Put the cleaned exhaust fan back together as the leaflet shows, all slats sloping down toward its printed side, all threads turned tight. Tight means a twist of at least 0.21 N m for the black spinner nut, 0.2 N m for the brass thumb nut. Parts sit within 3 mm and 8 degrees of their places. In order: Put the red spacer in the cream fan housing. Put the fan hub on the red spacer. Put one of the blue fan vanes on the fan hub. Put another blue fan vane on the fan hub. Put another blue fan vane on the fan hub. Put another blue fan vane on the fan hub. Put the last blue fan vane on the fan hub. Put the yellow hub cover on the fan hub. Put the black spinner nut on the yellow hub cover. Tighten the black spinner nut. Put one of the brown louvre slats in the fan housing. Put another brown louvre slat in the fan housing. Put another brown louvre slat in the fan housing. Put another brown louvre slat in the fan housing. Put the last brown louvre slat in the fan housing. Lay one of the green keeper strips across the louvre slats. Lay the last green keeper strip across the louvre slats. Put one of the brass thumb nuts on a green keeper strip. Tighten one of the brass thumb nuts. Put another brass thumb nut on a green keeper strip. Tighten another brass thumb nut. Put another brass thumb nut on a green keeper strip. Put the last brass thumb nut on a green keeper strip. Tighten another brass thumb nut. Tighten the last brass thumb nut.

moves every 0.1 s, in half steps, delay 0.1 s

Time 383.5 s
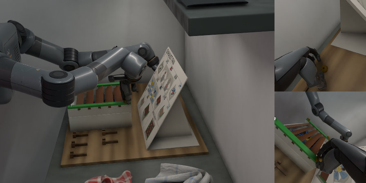C521 R484651628499599515482485597014t515532622i525565624m506562625r487540560e439601528 L526677709499600499405500530022t517481608i526427609m506456575r487460567e416631706

R499500499500546500500t507530487i499486495m500482491
R500500500500544500500t508532486m500481490
R499500501500538500500i499486495r500501499
R500500500500522500500t510532485
Rt512532486m500480490r500501499
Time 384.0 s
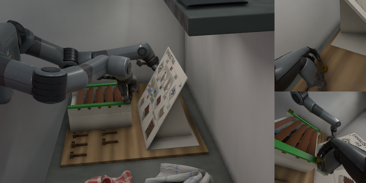C521 R484651629505599514519485597013t510533622i525563623m506563625r487542557e436596521 L526676709500600499404500530022t517481608i526427609m506456575r487460567e416631706

hold
Rt514532485i499488496r500501499
Rt510522492i499492498m500486494 L500504500
R501498499t502505499i500498500m500497499r500500501 L500516500
Rt499499500i500501500m500501500r500499501 L501526499
R503494500t499499500m500501500 L501528499
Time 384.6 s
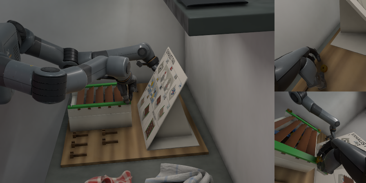C521 R484651628505599514520485597014t510532622i525564624m506563625r486543556e435596520 L526678709500600500404500530022t517481608i526427609m506456575r487460567e416631706

R500486497t500498500i500501500m500502500 L500520500t500496500i500504500
R496468493500498500500t500498500i500501500m500503500 L499510501t500495500i499505500
R488462481497490500500t502492500i501507500m500508499r500499502 Li499505500
R476470459496480501500t504490500i501510500m500509499r500499505 Li499505500
R463486439494468503500t505492501r500499505 L500502500t500498500i499505500
